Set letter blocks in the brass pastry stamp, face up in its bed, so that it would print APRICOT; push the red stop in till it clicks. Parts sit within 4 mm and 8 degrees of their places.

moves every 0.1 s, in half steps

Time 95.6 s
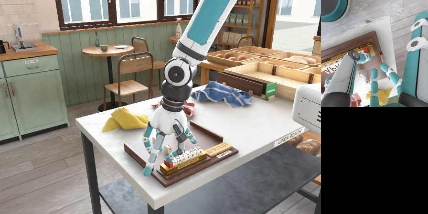C522 R501604415480598506423481561033t500475647i613463629m514519646r485520647l387463629e567457393

R502500498
R502504500
R502508500
R502510500
R502512500
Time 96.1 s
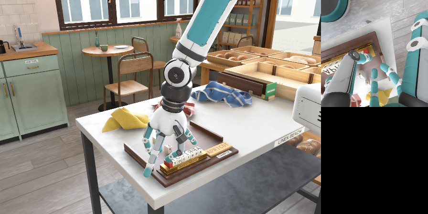C522 R501605415480598506423481561032t500477646i613463629m514519646r485520647l387463629e566458394

R502514500
R502516502
R500518502t500495503
hold
Rt500493504
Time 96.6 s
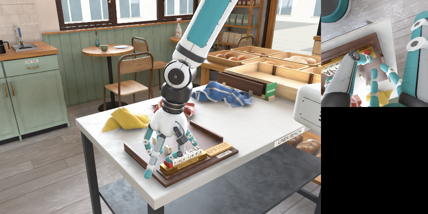C522 R502606414481598506423482561030t500480644i613463629m514519646r485520647l387463629e566459394

Rt500492505
Rt500491505
Rt500490505
R500508504t500489506
R500498504t500488506m501501500
R504478502502500506500t500484505m503504500r498503500
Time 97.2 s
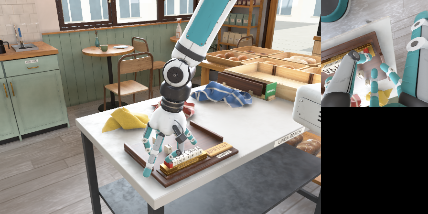C522 R501605415481598506423481561034t500474648i613463629m514520646r485520647l387463629e566458394

R508456498502500508500t500481503m505507500r496506500
R512428496504500512500t500486499m506509500r494508500
R516408496506500516500t500496497m506508500r494508500
R518400494506498518500t500502497
R518398494506498518500t500504498
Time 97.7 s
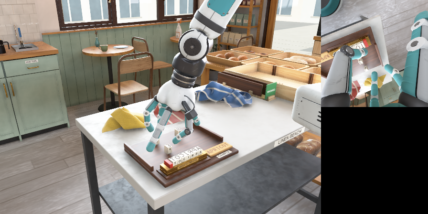C522 R504584414468594510426468559059t500460647i613463629m522530646r478530647l387463629e580445389

R516408496506500516500
R514420496504500514500
R510440498504500510500
R508462500502500508500
R504480498
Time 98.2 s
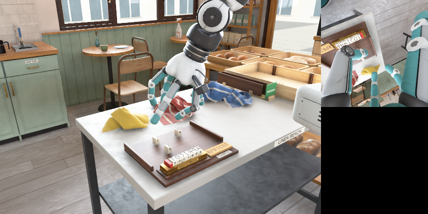C522 R506567413458590514430459558060t500462646i613463629m522530646r478530647l387463629e597435383

hold
hold
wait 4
R504498502
hold
hold
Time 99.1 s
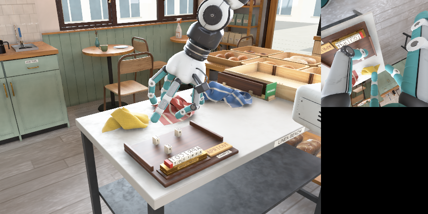C522 R506567413458590513430459558060t500462646i613463629m522530646r478530647l387463629e598435383

R502500500
hold
hold
hold
hold
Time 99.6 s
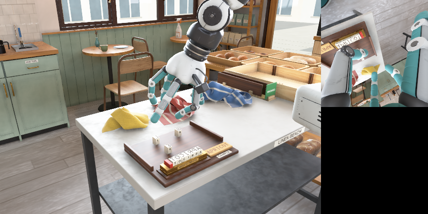C522 R506567413458590513430459558060t500462646i613463629m522530646r478530647l387463629e597435383

hold
hold
hold
hold
hold
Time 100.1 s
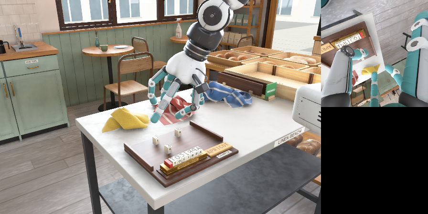C522 R506567413458590513430459558060t500462646i613463629m522530646r478530647l387463629e597435383

done
